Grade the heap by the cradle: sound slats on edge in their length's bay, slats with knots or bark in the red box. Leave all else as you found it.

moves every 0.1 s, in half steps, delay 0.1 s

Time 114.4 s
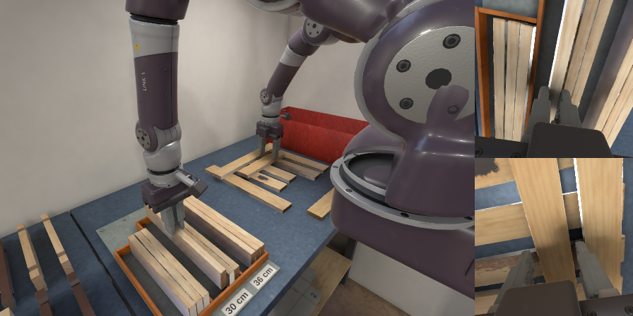C526 R527610461500600500427500568054e555498426 L462602352500600501570499571013e480478338

R502520497 L507508504
R501508498 L507504504
hold
L503500499
L501498498501502498500
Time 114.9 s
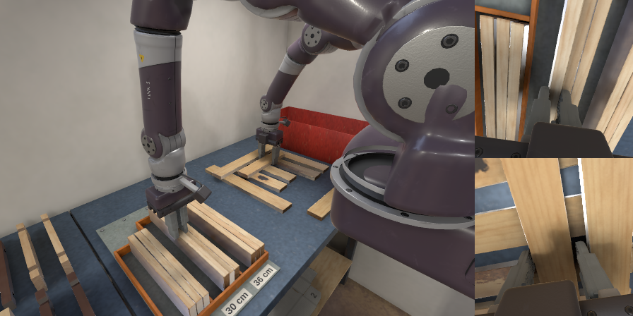C526 R527615461500600500427500568054e555503426 L463605353500600501570500571013e479480340

hold
hold
hold
R503498499500500500460 L503498499500500500515
R503498499500500500460
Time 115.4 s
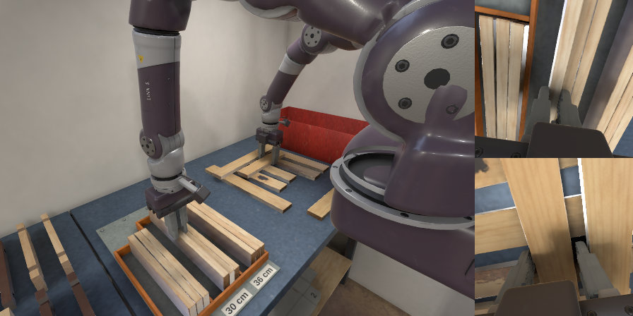C526 R527615460500600500427500568054e555503426 L463605352500600501571499571013e479480339

R503498499500500500460
R501498498500500500490
R501498498500500500490
R501488498500500500490
R502474497 L501494498
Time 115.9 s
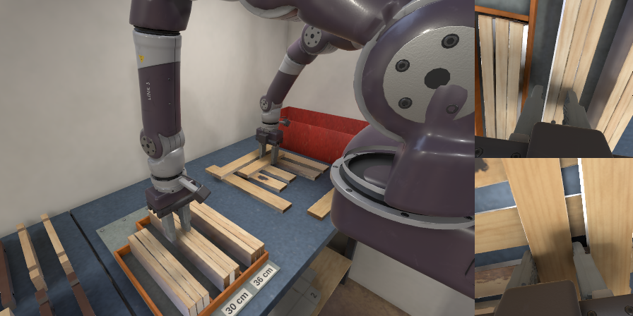C526 R527615461500600500427500568046e555503426 L463605353501600501571499571028e479480340

R502452494 L501486498
R503436488498504499500 L501476498
R506436468493516496500 L503464499
R506448447489526491500 L509456501501500498500
R509464424484538487500 L523456505506500494500
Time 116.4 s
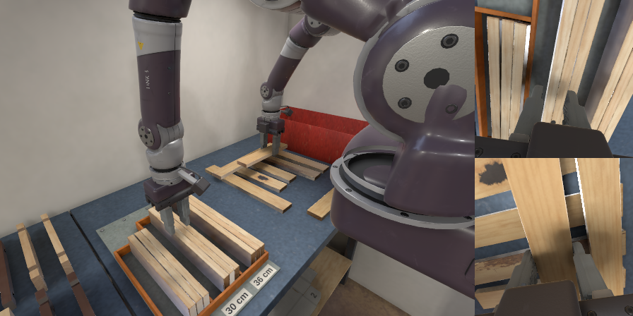C526 R528602456502600498432503573046e556492424 L463599353500600501571499571028e481476339

R510476408480546487500 L537458510512500489500
R511482400476550489500 L556458517517500482500
R509482398475550491500 L570458522523500477500
R509482398475550491500e498490489 L577458524525500476500e514472485
R509484398474550492500 L579460525526500474500
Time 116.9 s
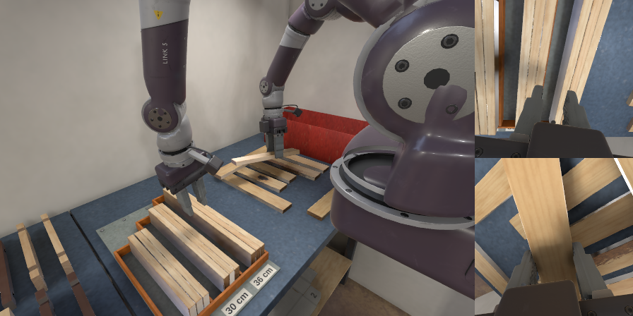C526 R530596433507597478468523592046e553483418 L476588357514598515569480569028e486467335

R508482397473550497500 L578460527526500474500
R505482398474550500500 L578458527526500474500
R504480400473550501500 L582456525526500474500
R504480400473550504500 L580456524526502474500
R503480401474550507500 L580458524525502473500
